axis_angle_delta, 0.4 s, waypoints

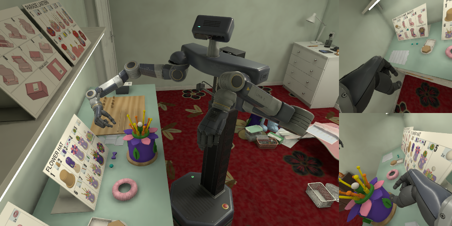R 526 -258 1009, -49 72 -49, 83 56 0, 7, tips 15 31 124, 15 63 125, 6 43 74, -10 40 66, -21 39 59. L 429 360 1220, 0 0 -100, -97 -25 0, 6, tips 15 -31 124, 16 -62 125, 6 -43 74, -10 -40 66, -21 -39 59. Base. Camera 900 771 1730, -51 -68 -53, -80 61 0

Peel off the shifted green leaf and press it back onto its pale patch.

right position: 0.0 0.0 -0.2; gripper: 0.7; thumb: 0.0 -0.1 0.0; index: 0.0 0.0 0.0; middle: 0.0 0.0 0.0; ring: 0.0 0.0 0.0; little: 0.0 0.0 0.0
left position: 0.0 0.0 0.0; gripper: 0.7; thumb: 0.0 -0.1 0.0; index: 0.0 -0.1 0.0; middle: 0.0 0.0 0.0; ring: 0.0 0.0 0.0; little: 0.0 0.0 0.0
base: 0.0 0.0 0.0
